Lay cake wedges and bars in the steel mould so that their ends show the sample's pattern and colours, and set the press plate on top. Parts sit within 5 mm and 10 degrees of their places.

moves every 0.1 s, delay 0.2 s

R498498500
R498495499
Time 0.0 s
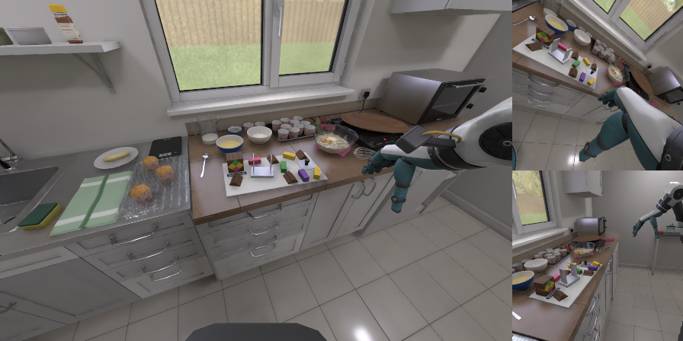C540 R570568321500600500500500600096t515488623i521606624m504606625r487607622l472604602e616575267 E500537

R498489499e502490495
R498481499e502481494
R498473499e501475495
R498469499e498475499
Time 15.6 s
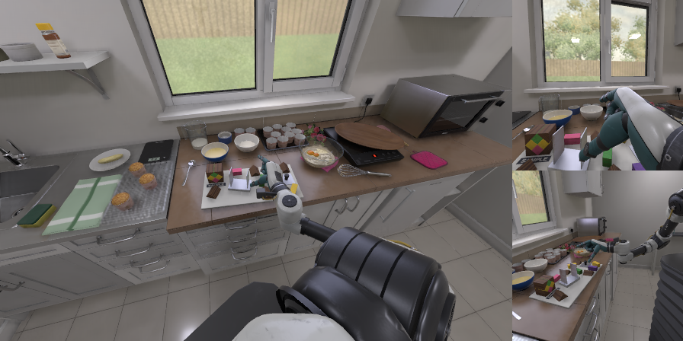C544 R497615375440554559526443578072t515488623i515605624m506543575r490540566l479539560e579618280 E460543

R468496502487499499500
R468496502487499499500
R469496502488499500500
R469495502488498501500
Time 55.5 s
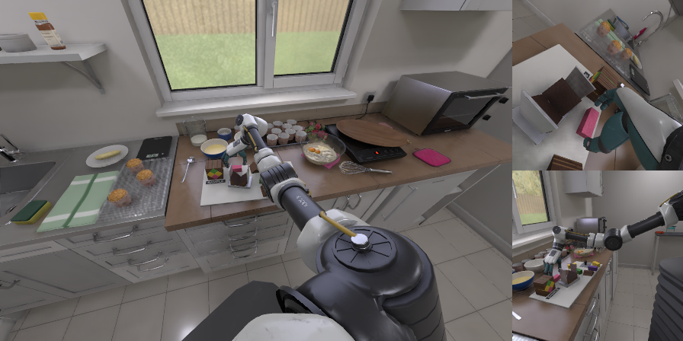C544 R475641410499600508401500486066t515506624i524587625m506587625r490540566l479539560e516591335 E460543

R500505498
hold
hold
hold
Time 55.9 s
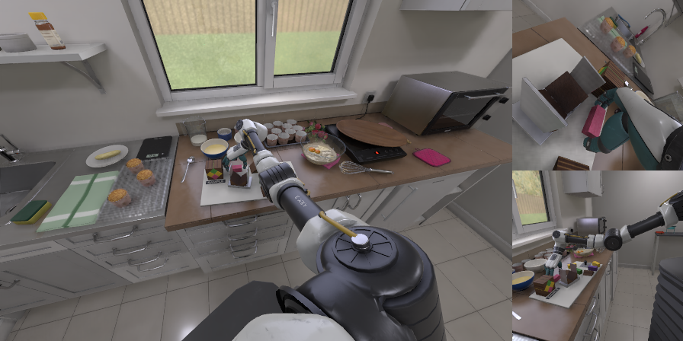C544 R475645410499600508401500486066t515506624i524587625m506587625r490540566l479539560e515591335 E460543

Rt500505500i500494500m500495500
hold
Rt500505500i500494500m500495500
Rt500499500i500499500m500495500
Rt500503500i500498500m500499500l500500499
Rt500505500r500500498l500500498
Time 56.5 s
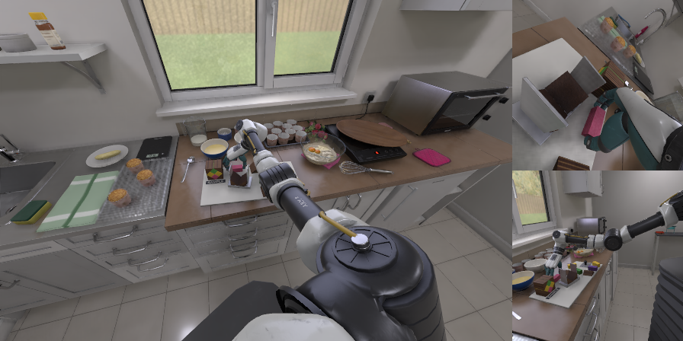C544 R475645410499600508401500486059t515508624i524582625m506582625r490540566l479539560e515591335 E460543

Rt500507500i500498500r500500497l501500497
Rm500499500r500500497
R500495498499502500500i499497500m500498500r500500497l501501498
R500490498498506500500t500504500m500497500r500501498l500501498
R500482499496510500500r500501498
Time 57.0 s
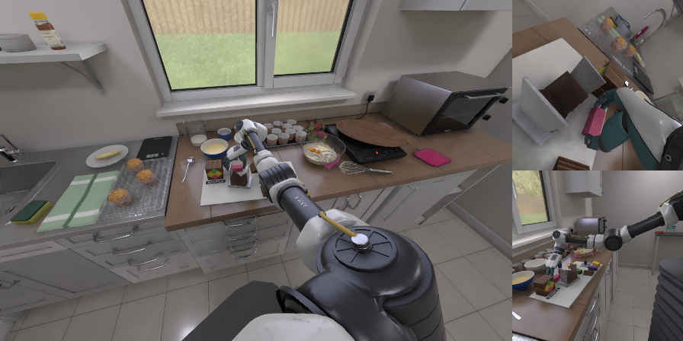C544 R475645410499600508401500487057t515511624i524582625m506583625r490540562l479539557e515591335 E460543

R500476499493514500500
R500471499492516500500
R500471498491517500500
R501473497491518501500
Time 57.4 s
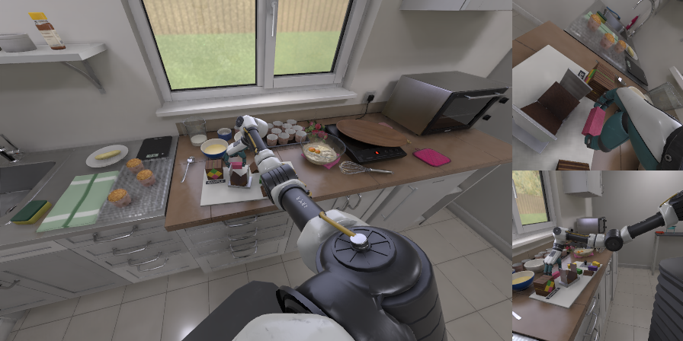C544 R475637410500600500400500504055t515511624i523581625m506582625r490541561l479540555e517592334 E460543

R502476496491518502500
R502479495492517502500
R503480494492517503500
R503482493491518503500
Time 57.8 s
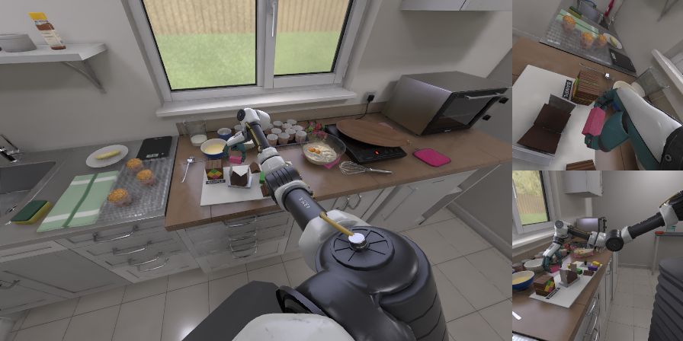C544 R475628409497599489403500526055t515511625i523581625m506581625r490541561l479540555e520593334 E460543

R504485491491518504500t500504500i500497500
R504488490492518504500
R505490489493517505500
R505492488493517505500
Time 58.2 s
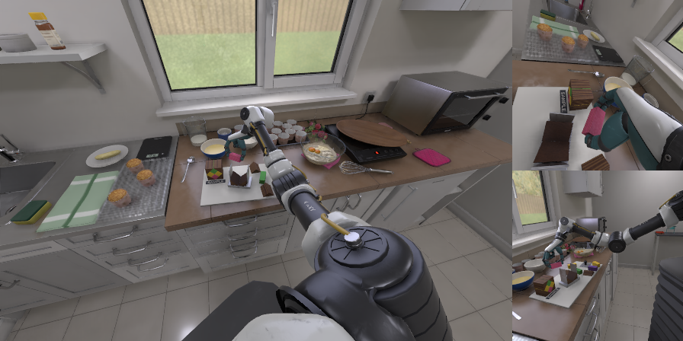C544 R476622406487597479414500551054t515512625i523580625m506581625r490541561l479540555e528598332 E460543

R506493488493518506500
R505493487493518506500
R505493487493518506500t501505500m500498500
R505493487494517507500
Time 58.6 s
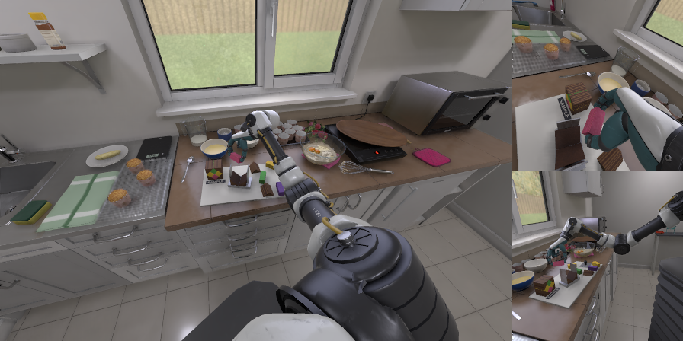C544 R478619401474593475429500571054t515512625i523580625m506581625r490541561l479540555e538603328 E460543

R505493487495517508500
R506493487495518508500
R506493487495518508500
R505494487496518508500
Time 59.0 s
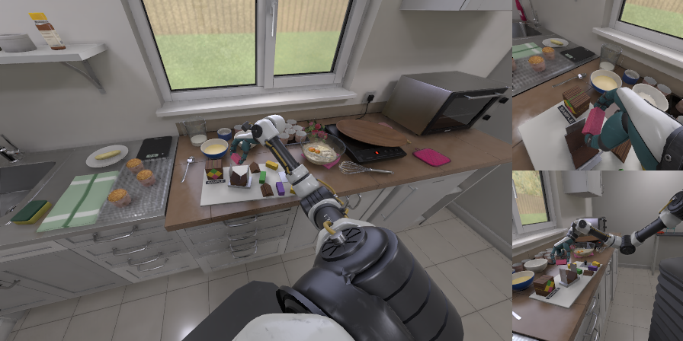C544 R480617397459588476449499586053t515513625i523580625m506581626r490541561l479540555e550606323 E460543

R504495487496517508500
R504496487497517508500
R504497488497517509500
R504498489498518509500
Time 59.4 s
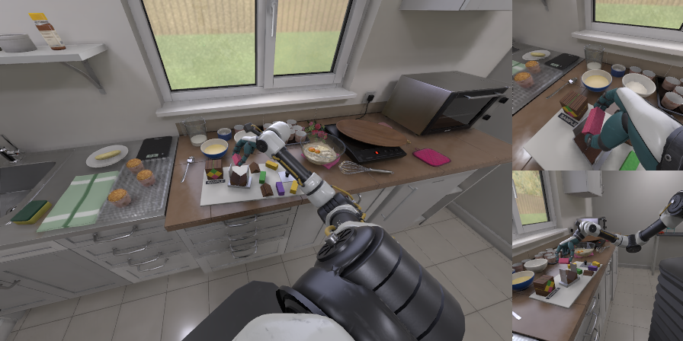C544 R481615392444581483471500596053t515513625i523580625m506581626r490541561l479540555e562606317 E460543

R503500491498517509500
R502501492499517509500
R501503494500517509500
R500504495500516508500
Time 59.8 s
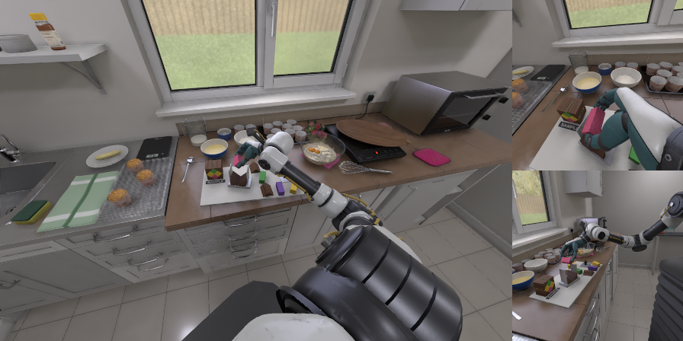C544 R482615390432573497495500600053t515513625i523580625m506581626r490541561l479540555e569608311 E460543

R499504497500512506500
R499502498500507504500t499503499i500497500m500498499
hold
hold
